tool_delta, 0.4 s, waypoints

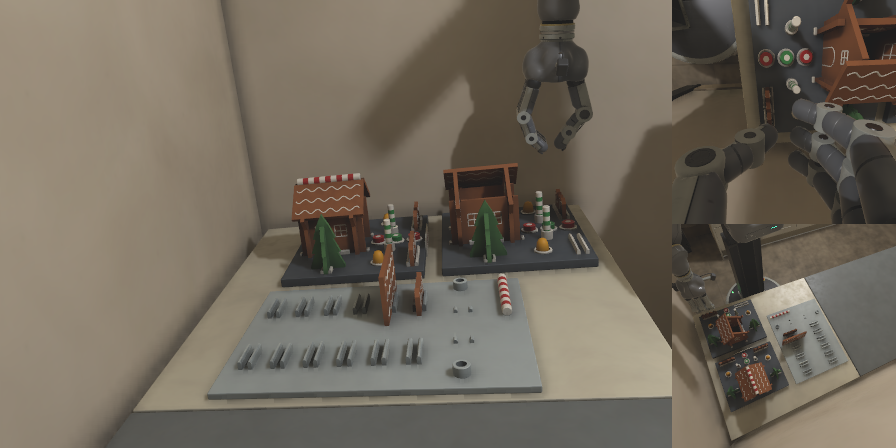R 365 276 1217, -9 100 1, -97 -9 23, 12, tips 0 -19 176, 30 17 178, 0 16 179, -30 16 178. Base. Camera 446, -4 30 95, 99 13 0

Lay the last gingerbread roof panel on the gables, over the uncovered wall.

R603579477517495548501t500500500i500500500m500500500r500499500 B500500500
